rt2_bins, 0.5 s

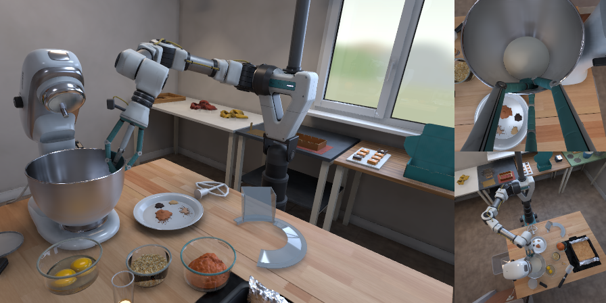R 737 -132 142, 48 -3 -88, -50 -83 -25, 22, tips 0 15 192, -9 -16 191, -15 13 200. Base. Camera 1115 559 493, -74 -57 -34, -63 77 8

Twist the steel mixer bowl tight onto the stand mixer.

0 129 145 128 128 120 79 177 128 128 128 128 128 128 128 128 128 128 128 128
